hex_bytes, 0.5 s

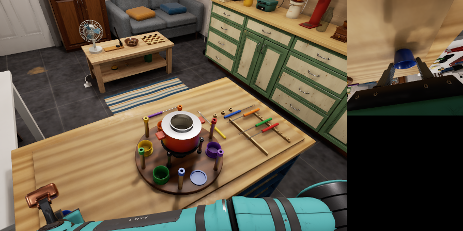R -313 677 252, -36 76 53, -83 0 -56, 57. Camera 726, 2 68 73, 100 -3 0

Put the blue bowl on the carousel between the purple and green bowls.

6DD4C8549800800800930
